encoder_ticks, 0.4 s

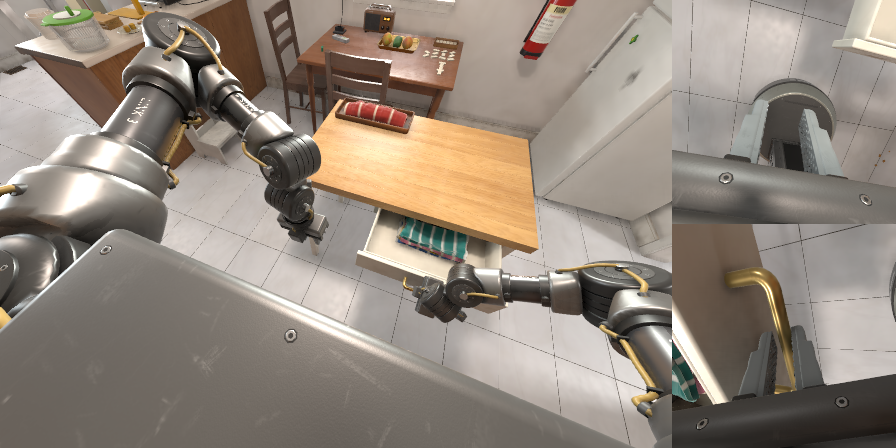R joints 63 22 -123 102 -40 -55 67, 421 -168 749, 40 0 -92, -92 -1 -40, 16. L joints 97 28 -120 139 -67 -24 16, 369 201 975, 14 -5 -99, 0 -100 5, 31. Torso joints 839. Base. Camera 113 25 1521, 50 20 -84, 37 -93 0
2759,2303,652,3205,1589,1421,2811,16,3150,2368,683,3632,1290,1772,2232,31,839,0,0,2048

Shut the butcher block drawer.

2778,2299,650,3139,1656,1453,2744,14,3150,2369,684,3629,1291,1775,2228,31,839,0,0,2048
